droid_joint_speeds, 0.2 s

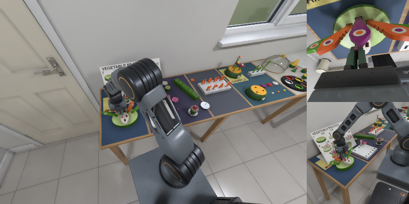R joints -20 34 103 3 48 26, 476 160 868, -9 1 -100, -14 -99 0, 7. Torso joints 474. Base. Head -24 52. Camera 9 136 1496, 57 -25 -78, -40 -92 0

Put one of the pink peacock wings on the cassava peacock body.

[-0.01, 0.01, -0.01, 0.00, 0.00, 0.01, 0.86, 0.000, 0.000, 0.000, 0.00, 0.00, 0.00]
